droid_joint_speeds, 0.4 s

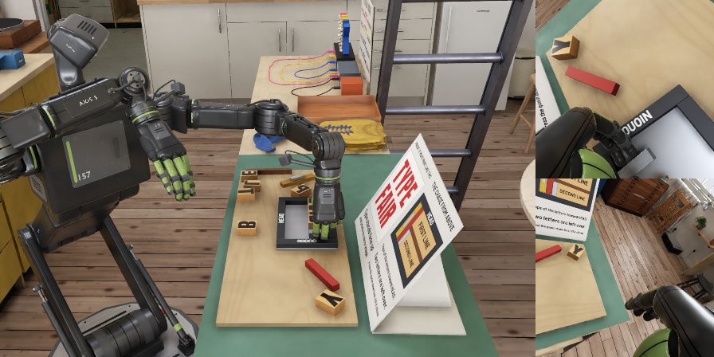R joints 119 14 -83 103 83 -97 88, 425 29 264, 0 0 -100, 100 0 0, 96, tips 15 -12 123, 21 106 124, 4 106 125, -13 107 122, -28 104 102. L joints 83 50 -76 69 88 -86 -25, 537 364 52, -32 29 -90, -66 62 43, 18, tips 15 -29 124, 24 -63 126, 6 -61 124, -10 -43 55, -22 -42 51. Torso joints 286. Base. Camera 1362 -490 828, -68 56 -47, 65 76 -3

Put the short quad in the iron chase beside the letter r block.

[0.00, -0.01, 0.00, 0.00, 0.00, 0.00, 0.00, 0.00, 0.000, 0.000, 0.000, 0.000, 0.000, 0.000, 0.000, 0.000, 0.000, 0.000, 0.000, 0.000, 0.000, 0.000, 0.000, 0.02, -0.05, -0.06, -0.08, -0.06, -0.15, -0.04, 0.80, 0.000, 0.000, 0.000, 0.000, 0.000, 0.000, 0.000, -0.004, 0.003, 0.000, 0.000, 0.000, 0.000, 0.000, 0.000, 0.000, 0.000, 0.000, 0.000]
